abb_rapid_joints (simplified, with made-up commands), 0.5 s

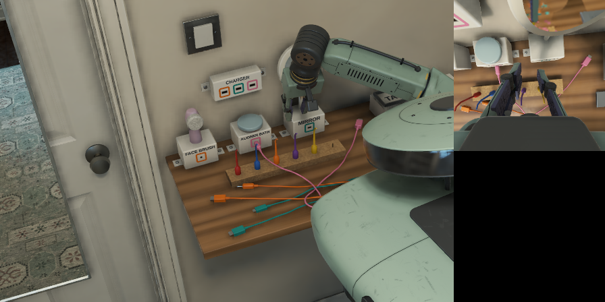R joints 67 110 -63 107 98 -94 57, 728 -72 127, 40 -6 -91, -20 -98 -2, 30. Torso joints 589. Base. Camera -370 500 1012, 73 -26 -63, -40 -91 -9
MoveAbsJ [67.0,110.5,-63.4,106.9,98.3,-93.8,57.2], v10, fine, tool0;
g_MoveTo 29.9;
Set_torso [588.9];
Set_base [0.0,0.0,0.0];

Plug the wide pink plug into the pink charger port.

MoveAbsJ [74.6,108.5,-67.7,97.8,98.2,-98.6,61.1], v300, fine, tool0;
g_MoveTo 31.1;
Set_base [0.1,0.0,0.0];
